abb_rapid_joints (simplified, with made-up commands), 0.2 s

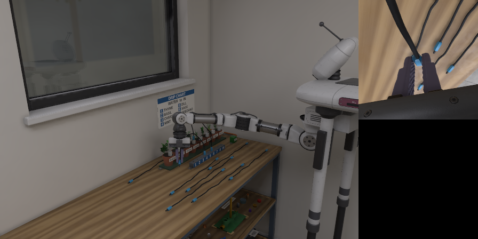R joints -15 95 -83 54 101 -94 112, 705 478 1003, -14 15 -98, -67 -75 -2, 13. Torso joints 650. Base. Camera -434 1386 1660, 75 -60 -28, -63 -77 -3
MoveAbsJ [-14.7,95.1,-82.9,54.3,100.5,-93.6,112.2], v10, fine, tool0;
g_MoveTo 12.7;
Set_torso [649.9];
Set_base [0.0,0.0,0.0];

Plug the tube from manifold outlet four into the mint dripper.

MoveAbsJ [-9.5,98.8,-86.4,68.0,97.2,-96.0,108.9], v300, fine, tool0;
g_MoveTo 0.0;
